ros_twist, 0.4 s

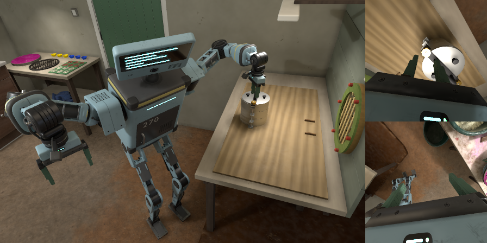R 379 -485 428, 0 0 -100, 0 -100 0, 110. L 291 548 260, 0 1 -100, -89 45 0, 40. Base. Camera 1036 -499 973, -67 47 -58, 61 79 -7

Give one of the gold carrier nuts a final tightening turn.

right_twist: {linear: {x: 0.000, y: 0.000, z: 0.000}, angular: {x: 0.00, y: 0.00, z: 0.00}}
right_gripper: {position: 0.110}
left_twist: {linear: {x: 0.000, y: -0.002, z: -0.046}, angular: {x: 0.00, y: 0.00, z: -0.54}}
left_gripper: {position: 0.040}
cmd_vel: {linear: {x: 0.000, y: 0.000}, angular: {z: 0.000}}
